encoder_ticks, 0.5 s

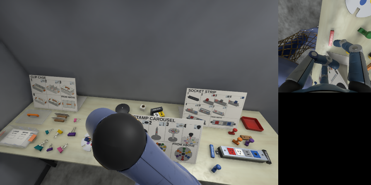R joints -81 33 -27 112 28 46 53, 248 362 140, -13 -2 -99, 95 -30 -12, 50, tips 0 28 102, 31 18 146, -31 18 146. Torso joints 592. Base. Camera 22 161 822, 72 8 -68, 12 -99 0
1130,2426,1743,3324,2370,2574,2655,50,0,28,102,31,18,146,-31,18,146,592,0,0,2048

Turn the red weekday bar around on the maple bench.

1255,2518,1880,3333,2388,2469,2335,50,0,28,102,30,18,147,-31,18,146,592,0,0,2048
